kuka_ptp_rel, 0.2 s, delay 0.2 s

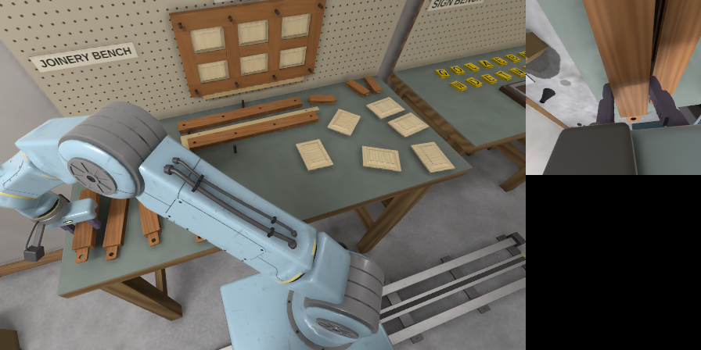R joints -50 51 11 75 -28 65 48, 409 519 47, 0 0 -100, -3 -100 0, 42. Torso joints 506. Base. Camera 10 162 635, 56 -19 -80, -31 -95 0

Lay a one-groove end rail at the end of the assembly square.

PTP_REL {A1 4.21, A2 -3.93, A3 0.14, A4 8.23, A5 1.51, A6 -5.14, A7 -1.33}
GRIP(32.3)
